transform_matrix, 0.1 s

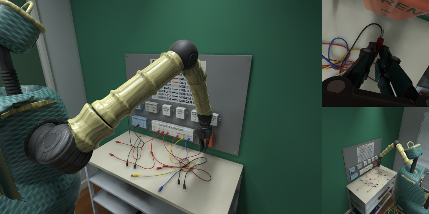R 809 -422 125, 9 0 -100, 1 -100 0, 11. Camera -180 -747 766, 79 52 -34, 54 -84 -2
matrix: 0.996 0.013 0.086 0.809 0.014 -1.000 -0.002 -0.422 0.086 0.004 -0.996 0.125; gripper: 0.011

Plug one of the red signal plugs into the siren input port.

matrix: 0.995 0.013 0.094 0.816 0.014 -1.000 -0.003 -0.418 0.094 0.004 -0.996 0.124; gripper: 0.005
